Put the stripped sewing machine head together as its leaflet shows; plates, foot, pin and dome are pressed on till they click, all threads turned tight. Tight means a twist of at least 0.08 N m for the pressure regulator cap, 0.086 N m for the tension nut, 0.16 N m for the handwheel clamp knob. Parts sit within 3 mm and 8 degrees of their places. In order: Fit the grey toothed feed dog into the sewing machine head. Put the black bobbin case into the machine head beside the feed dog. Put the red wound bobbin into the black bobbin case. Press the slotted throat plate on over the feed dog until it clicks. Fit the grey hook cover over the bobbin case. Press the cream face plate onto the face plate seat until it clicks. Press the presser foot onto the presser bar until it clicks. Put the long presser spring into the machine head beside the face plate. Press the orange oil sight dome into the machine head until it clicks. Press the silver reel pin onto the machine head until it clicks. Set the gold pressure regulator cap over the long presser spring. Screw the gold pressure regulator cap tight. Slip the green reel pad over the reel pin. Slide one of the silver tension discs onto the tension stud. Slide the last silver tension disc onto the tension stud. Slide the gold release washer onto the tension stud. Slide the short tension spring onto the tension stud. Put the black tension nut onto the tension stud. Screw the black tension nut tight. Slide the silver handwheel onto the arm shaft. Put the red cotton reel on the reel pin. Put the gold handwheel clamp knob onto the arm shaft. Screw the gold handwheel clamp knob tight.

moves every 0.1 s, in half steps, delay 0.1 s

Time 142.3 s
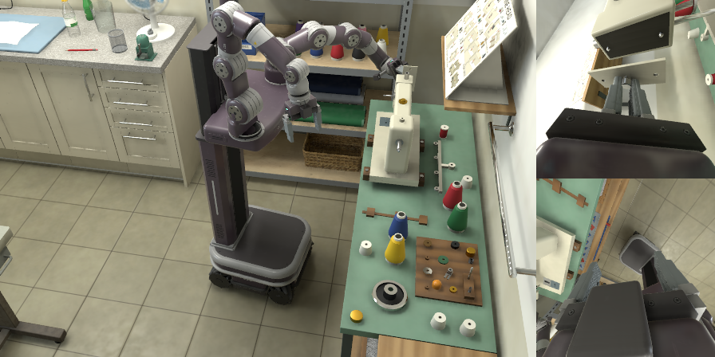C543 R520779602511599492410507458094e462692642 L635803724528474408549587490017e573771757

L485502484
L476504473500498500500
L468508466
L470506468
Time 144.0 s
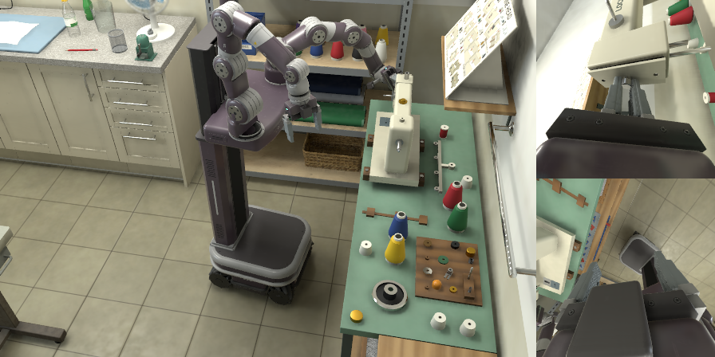C543 R520779602511599492410507458094e462692642 L627806713529473408549587490017e573765752

hold
L496498499500500500500
hold
hold
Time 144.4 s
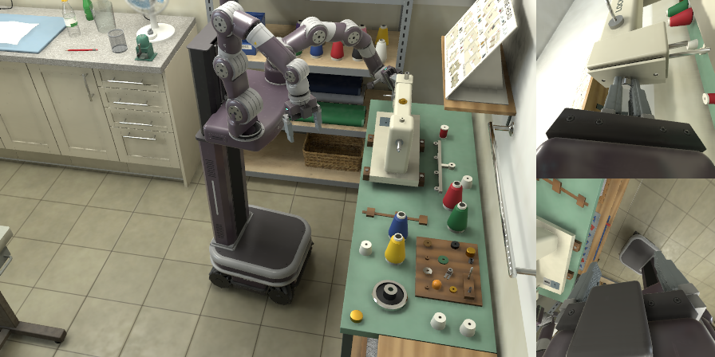C543 R520779602511599492410507458094e462692642 L627806713529473408548587490017e573765752

L495496493
L495496488
L495496485
L493496481
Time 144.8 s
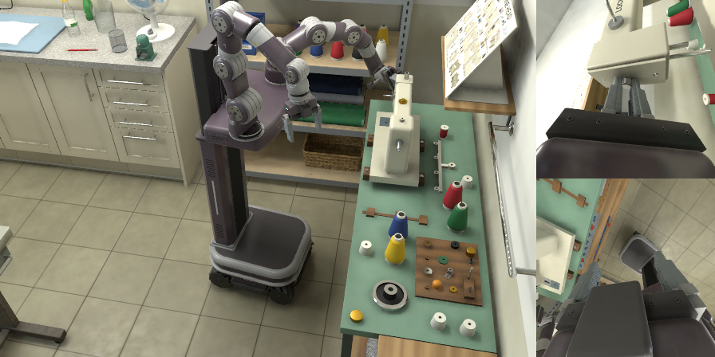C543 R520779602511599492410507458094e462692642 L627806713529473408548587490017e573765752

L493496475
L491496471
L491494468
L489494467
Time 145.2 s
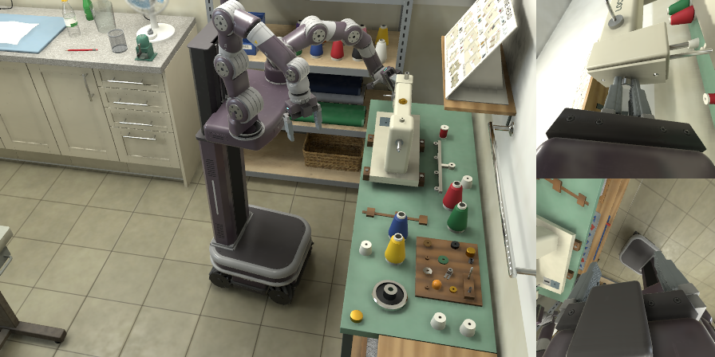C543 R521779603511599492410507458094e462692642 L627806712531472409548587490017e573764751

L489494464
hold
L489494464
hold
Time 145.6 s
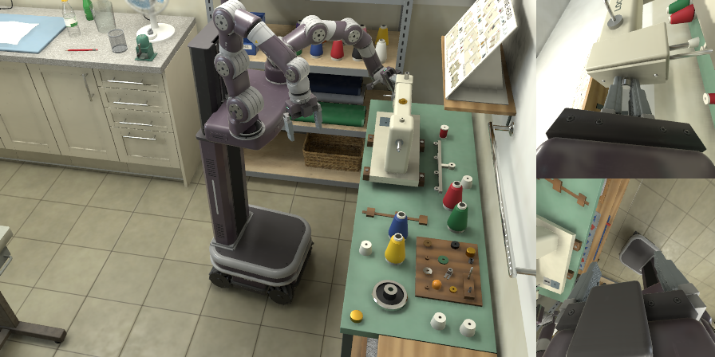C543 R521779603511599492410507458094e463692642 L627806712531472409549587490017e573763751

hold
L491494471
L493494478
L494496486
L495496493
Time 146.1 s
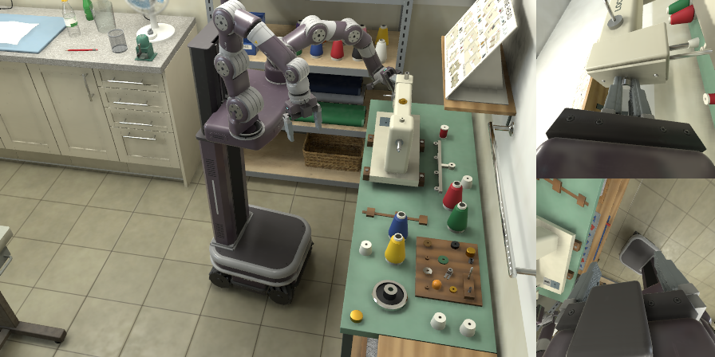C543 R520779602511599492410507458094e462692642 L627806712530473409548587490017e573764751

L497496497
L497496500
hold
L497496500
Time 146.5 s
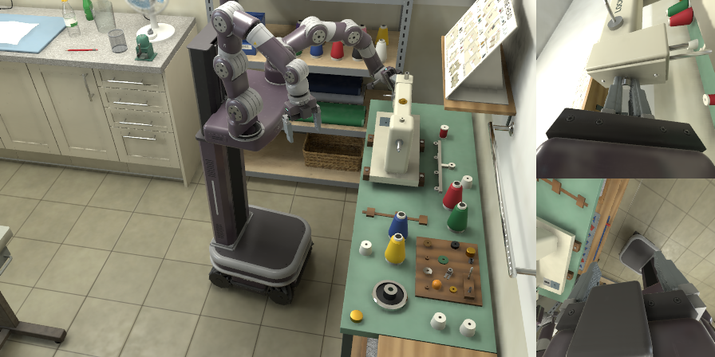C543 R520779601511599492410507458094e462692642 L627806712529473408548587490017e573765752

hold
hold
L497496503500500500510
L497496503500500500508
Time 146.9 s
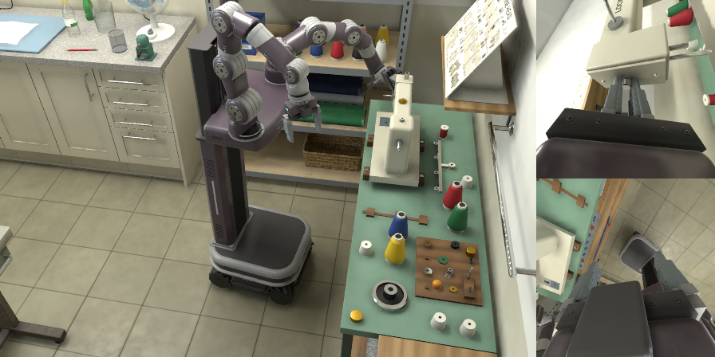C543 R520779602511599492410507458094e462692642 L627806712529473408548587490017e573765752

hold
hold
L497500500
L499498510
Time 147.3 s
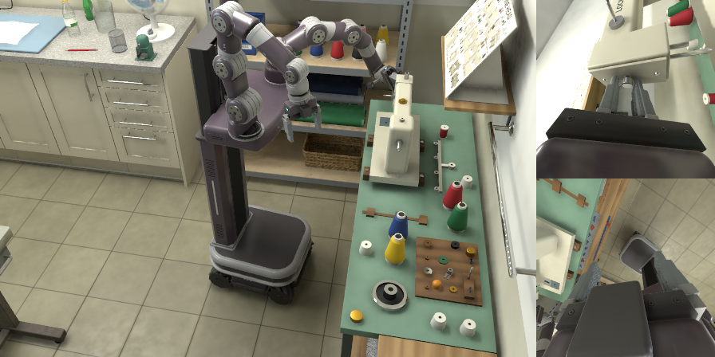C543 R520779602511599492410507458094e462692642 L627806713529473408548587490025e573765752

L503496524500500500520
L506496545
L502494555497502503500
L472484537495504514500
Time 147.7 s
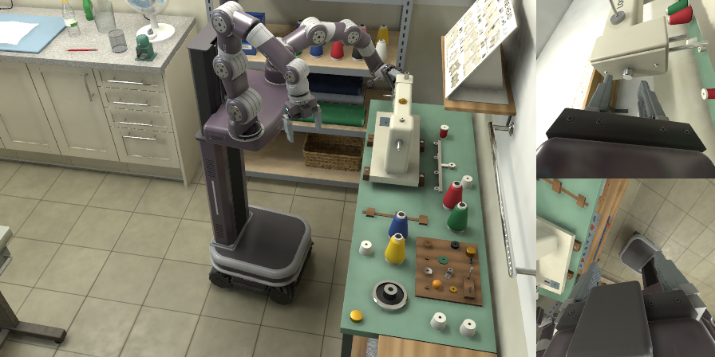C543 R520779602511599492410507458094e462692642 L628806718529473408548587490045e572767755

L441474506492506525500
L427466483488508529500
L423466472488508532500
L427466462488508532500
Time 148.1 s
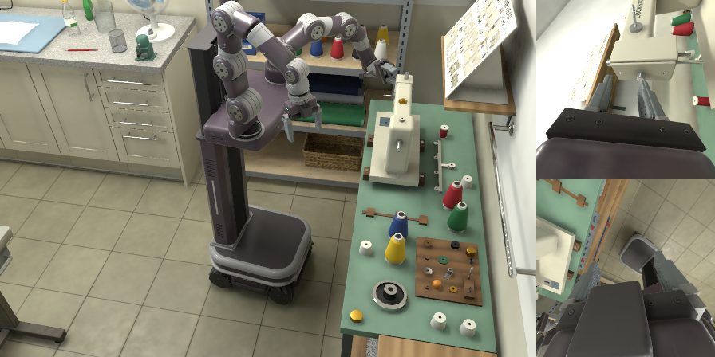C543 R520779602511599492410507458094e462692642 L619801722530472409533593483045e568759759

L431468452486510531500
L433468443486510531500
L432468435485510532500
L433470430486510531500
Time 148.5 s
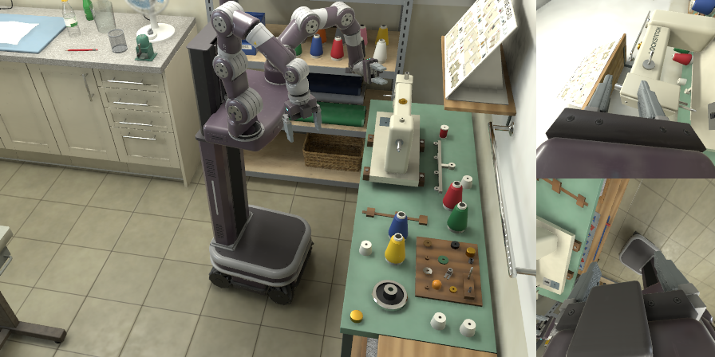C543 R520779602511599492410507458094e462692642 L602793711533470410506595471045e564744753

L435472429486510531500
L438474431488508529500
L445476438487508526500
L457480452490508520500
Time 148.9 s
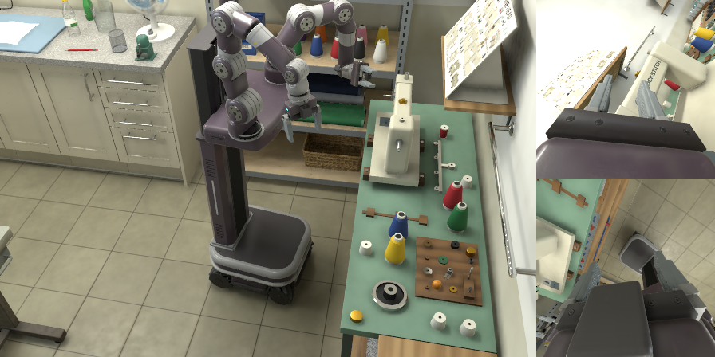C543 R520779602511599492410507458094e462692642 L591788698535469411485591462045e562738747

Re500498500 L467486465494506513500e490488472
L479492479496504507500
L487494488498502506500
L493496493
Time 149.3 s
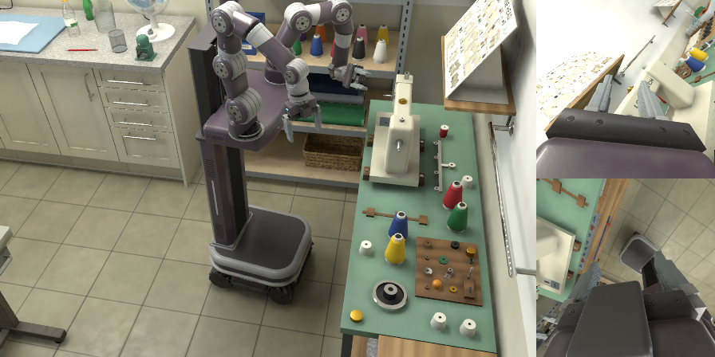C543 R520779602511599492410507458094e462692642 L584785690535469412473587458045e560735740

hold
hold
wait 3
L500500500
hold
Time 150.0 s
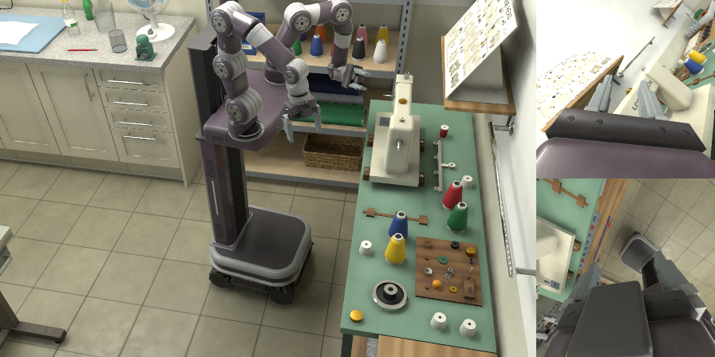C543 R520779602511599492410507458094e462692642 L583785689536469412472586458045e560735740

hold
hold
B501499500
B502494501
B504488502
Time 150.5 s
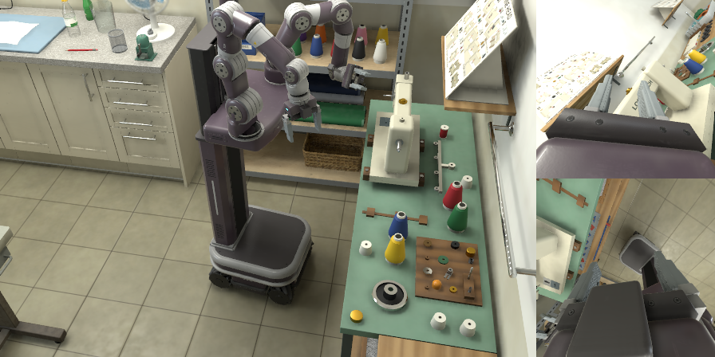C543 R520779602511599492410507458094e462692642 L583785689536469412472586458045e560735740

B507482502
B509476502
B511470503
B513464505
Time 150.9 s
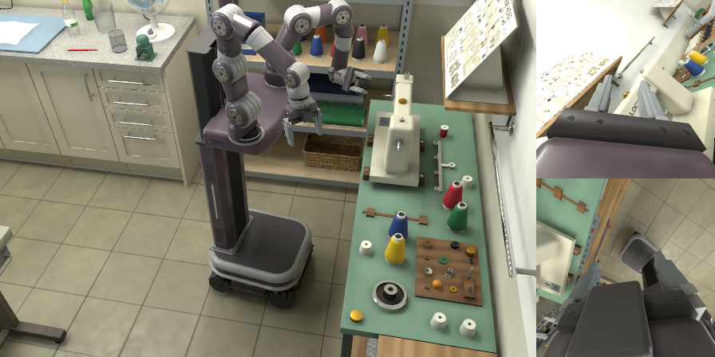C543 R521779593512599492410507457094e463692630 L583785680536469412472586458045e560735729

B515459505
B517455506
B519450506
B520446507
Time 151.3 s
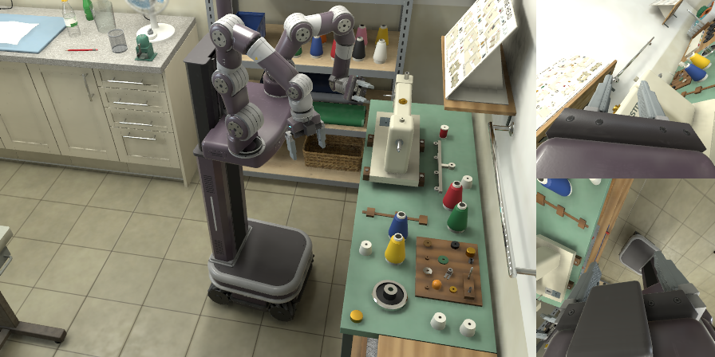C543 R522779574512599492411507456094e464692609 L583785663538468413473586457045e559735710

B521442507
B523439507
B524437507
B524435508
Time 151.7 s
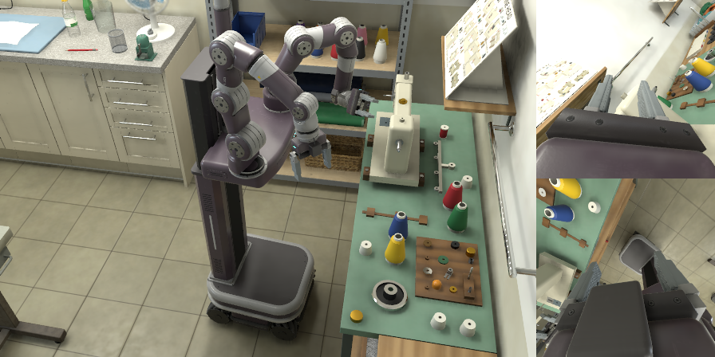C543 R525779547512599492412507454094e466692580 L584785637539468414474586457045e559735683

B525434508
L497498500 B526433508
B526432509
B525432509
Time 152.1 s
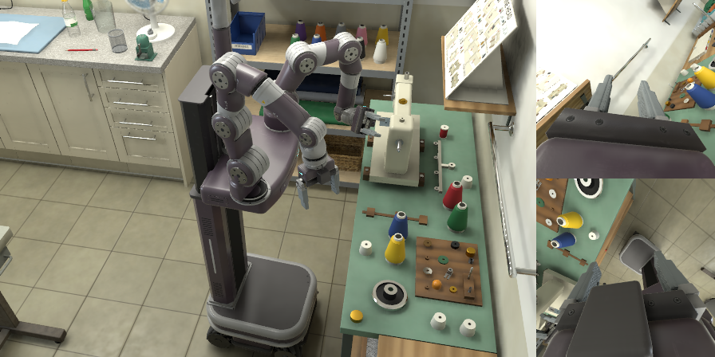C543 R529779517512599493413507451094e469692549 L586785609542469415475586456045e559735654

B525433508
B525434508
B524438508
B523439507
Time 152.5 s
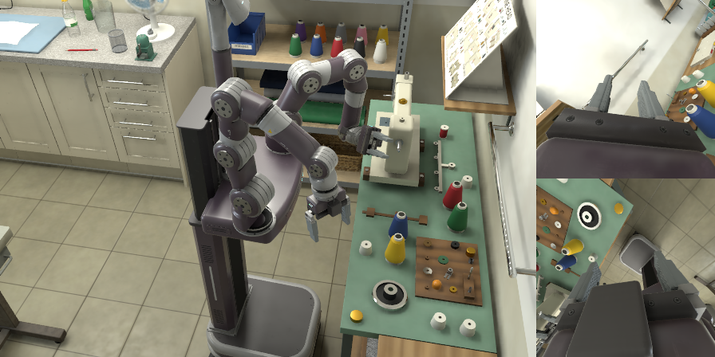C543 R533779487512599493414507449094e473692518 L588785580544469416476586455045e560735626

B521442507
B520446507
B519450506
B517454505
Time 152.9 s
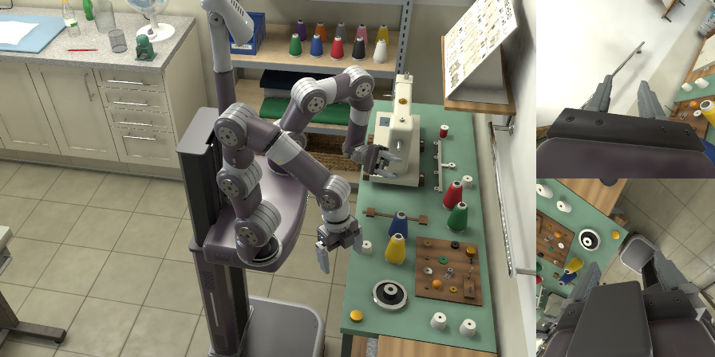C543 R538780462512599494415507447094e476692493 L590785556546469417477586455045e562735602

B515458505
B513465504
B511470504
B509475503
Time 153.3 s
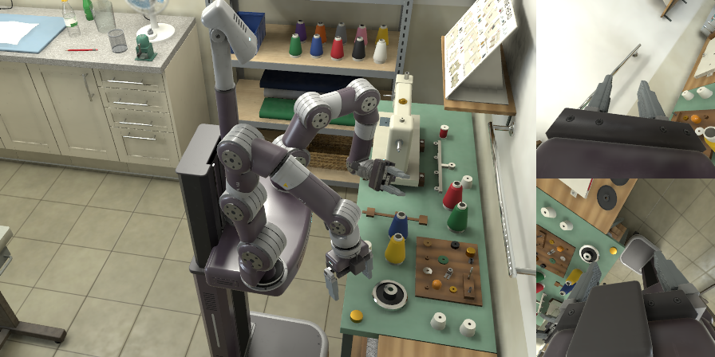C543 R541780444512599494416507446094e479692475 L592785539547469417478586455045e563735586

B507481502
B505488501
B503494501
hold
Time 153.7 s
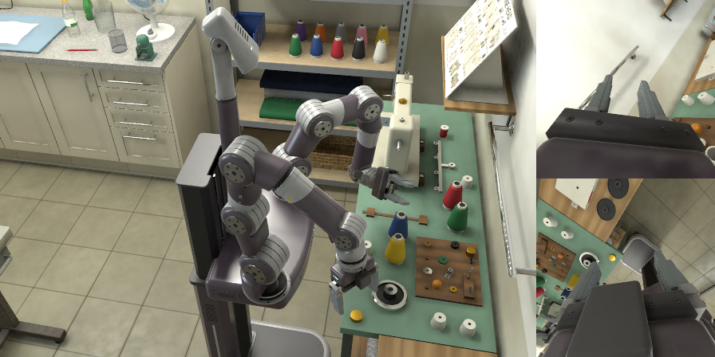C543 R543780437512599494416507446094e480692469 L593785532547469418478586455045e563735580

hold
hold
hold
hold
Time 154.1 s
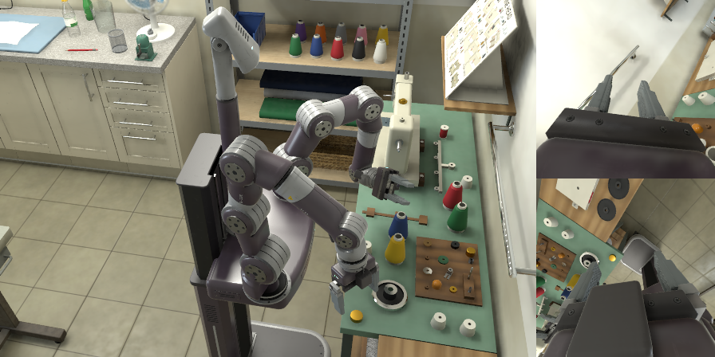C543 R543779438512599493416507446094e480692469 L593785533547469418478586454045e564735580

L508502497499496501500
L518504497498492506500
L535508494494488510500
L549514490490482515500
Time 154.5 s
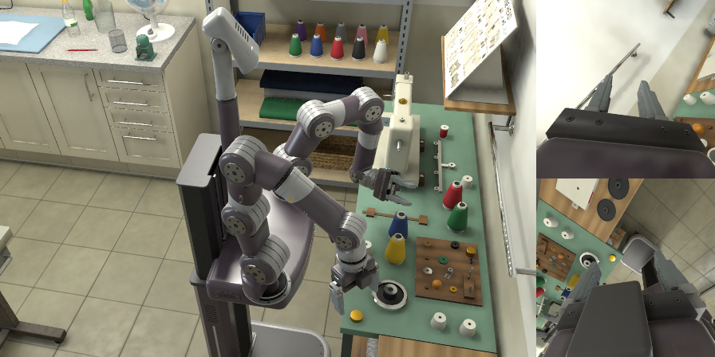C543 R543779437512599494416507446094e480692469 L596786532551469420477585452045e565736578

L557520489488476519500
L559522491487472521500
L557522489487472521500
L553522491487472521500
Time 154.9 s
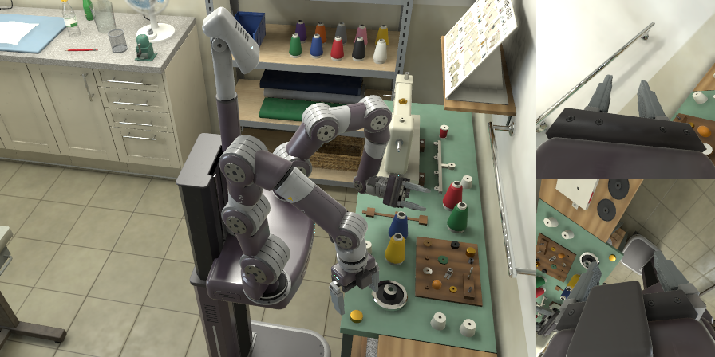C543 R543779437512599493416507446094e480692469 L609791530568470433475577441045e571739568

L550524491486472519500
Re501500499 L546526493485472516500e503514436
L539526492485472516500e495514434
Re499502501 L535526494484470518500e490512433
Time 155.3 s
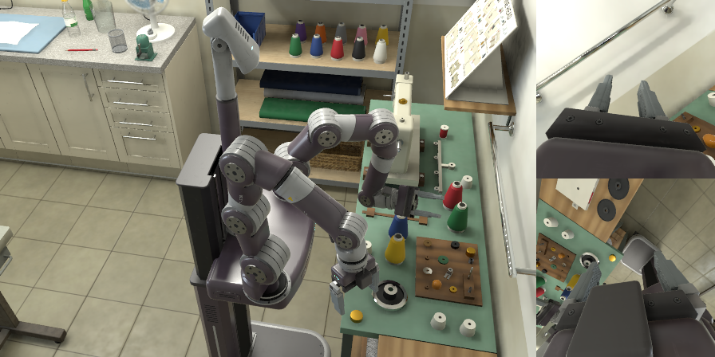C543 R543779437512599493416507446094e480692469 L619796528582474449478568430045e573742558

Re500498500 L531528492485470516500e485512433
Re501494499 L528528493484470515500e483514434
L525530493482470514500
L521532494482470514500
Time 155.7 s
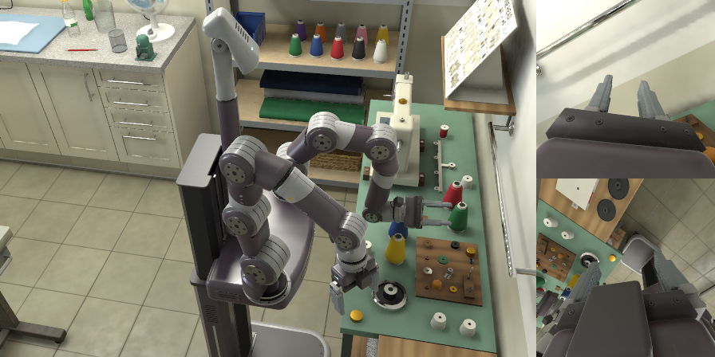C543 R543779437512599493416507446094e480692469 L627802527593479470487557419045e570745544

L517532493482470514500
L514530494481470512500
L509532492481470512500
L508532491481472512500
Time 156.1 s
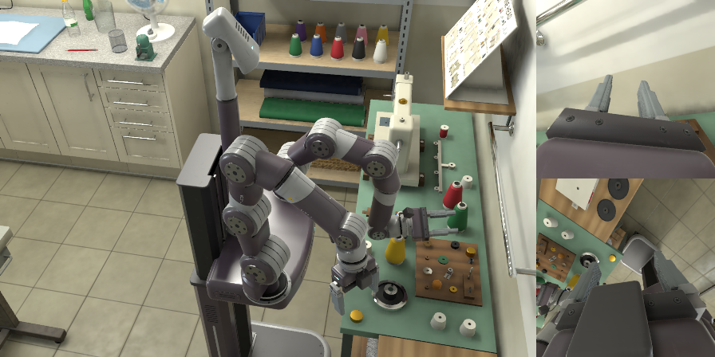C543 R543779437512599494416507446094e480692469 L632810525599487496503544410045e567749528

L507532493481470512500
L505532491481470512500
L502532491481472512500
L502532491482472511500
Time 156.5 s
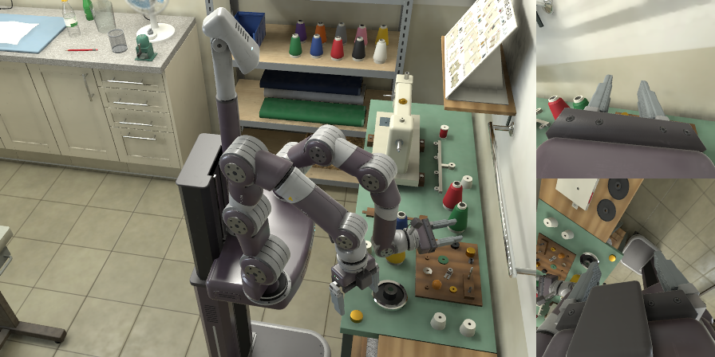C543 R543779437512599494416507446094e480692469 L633816523599495516517533407045e565752520

L499532492482472511500
L498532490479472511500
L498530490479472511500
L498530490479472511500
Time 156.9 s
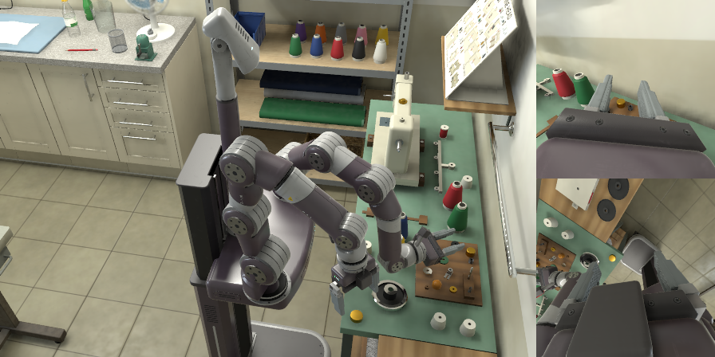C543 R543779437512599494416507446094e480692469 L634825521592508539537521409045e562755511

L495532490479474511500
L494532489481474510500
L495530490481474510500
L495530488479472511500
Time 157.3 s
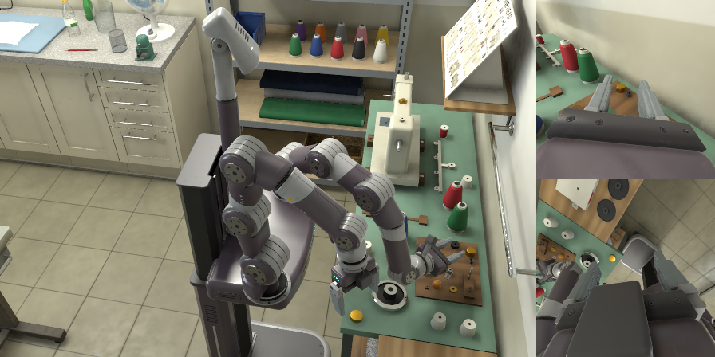C543 R543779437512599494416507446094e480692469 L633831519582519553552512415045e562758508

L494530489479474511500
L494532489479474511500
L494530489481476510500
L492524491482478508500
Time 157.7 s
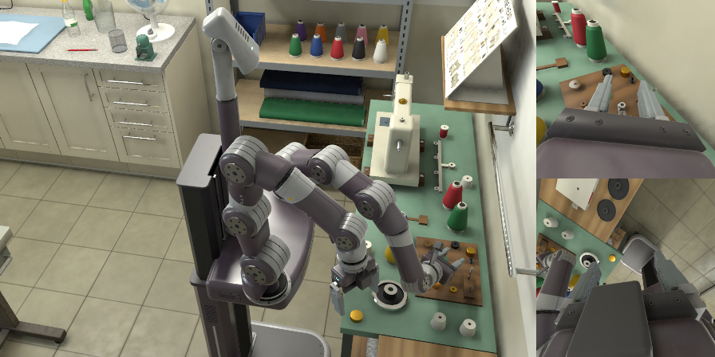C543 R543779437512599494416507446094e480692469 L632839515566536566570504428045e563764505

L494518492486484506500
L496512496490488505500
L496508499492492503500
hold
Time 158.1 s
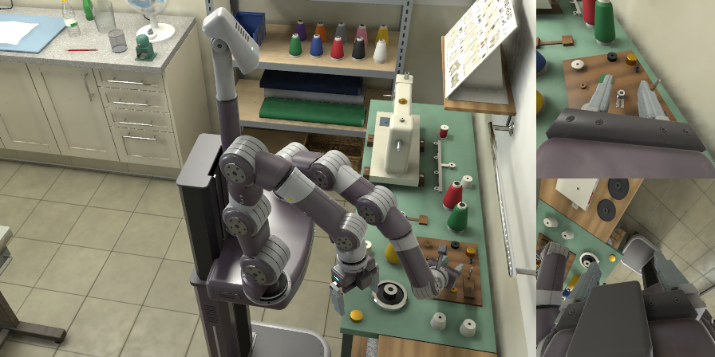C543 R543779437512599494416507446094e480692469 L631843514556545569577501437045e564766505

L499500501
L499500501500500500500
hold
hold
